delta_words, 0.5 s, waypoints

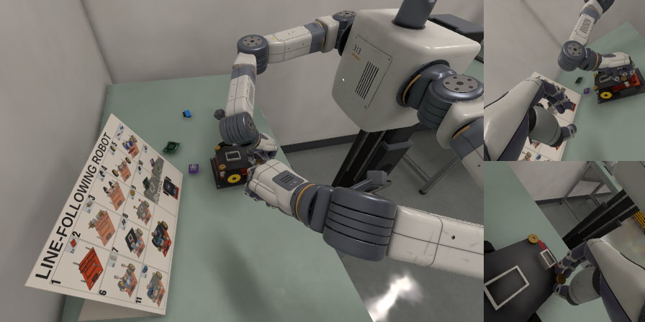R 75 572 538, 0 100 1, 77 0 64, 14, tips 15 30 125, 25 58 126, 7 59 126, -10 40 66, -21 39 60. L 63 400 282, -21 94 27, 56 34 -75, 26, tips 15 -26 125, 24 -67 125, 7 -67 126, -10 -40 66, -21 -39 60. Base. Camera 657, 3 73 68, 100 -4 0

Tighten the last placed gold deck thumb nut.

R right 1 down 1 cw 21 close 14t503526491i497489496m499490495r500500495l501501495 L right 0 close 1t500500500i500500500m500500500r500500499l500500500 B500500500
